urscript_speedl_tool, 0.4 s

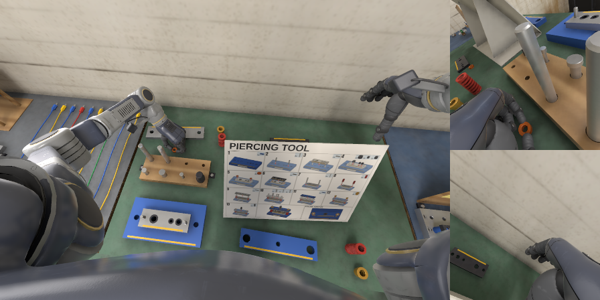R 352 368 289, 0 100 0, 14 0 99, 96, tips 15 -12 123, 21 106 124, 4 106 125, -13 107 122, -28 104 102. L -202 698 366, -7 98 -19, -92 1 39, 8, tips 18 -30 106, 18 -61 108, 6 -44 71, -10 -40 63, -21 -39 56. Base. Head 8 62. Camera 694, 0 88 47, 100 0 0

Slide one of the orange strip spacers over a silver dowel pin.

speedl(in_tool([0.000, 0.000, 0.000, 0.00, 0.00, 0.00]), a=5) # right
rq_move(0) # right
set_thumb([0.000, 0.000, 0.000]) # right
set_index([0.000, 0.000, 0.000]) # right
set_middle([0.000, 0.000, 0.000]) # right
set_ring([0.000, 0.000, 0.000]) # right
set_little([0.000, 0.000, 0.000]) # right
speedl(in_tool([0.011, -0.002, -0.057, 0.00, 0.00, 0.02]), a=5) # left
rq_move(255) # left
set_thumb([-0.001, 0.003, 0.000]) # left
set_index([0.000, -0.004, 0.000]) # left
set_middle([0.000, 0.000, -0.007]) # left
set_ring([0.000, 0.000, -0.007]) # left
set_little([-0.001, 0.000, -0.004]) # left
set_base([0.000, 0.000, 0.000])
set_head([0.00, 0.00])
